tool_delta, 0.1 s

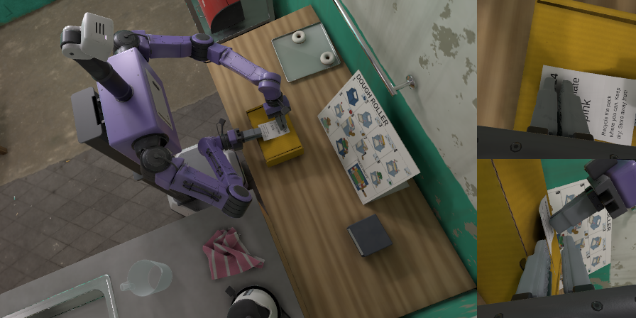R -159 1306 536, 96 11 26, 10 -99 3, 17. L -59 1311 562, 15 89 -44, -94 0 -33, 8. Base. Camera 1410, -17 94 31, 98 18 0

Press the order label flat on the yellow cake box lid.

R468506497507500499505 L505518490500500500501 B500500500
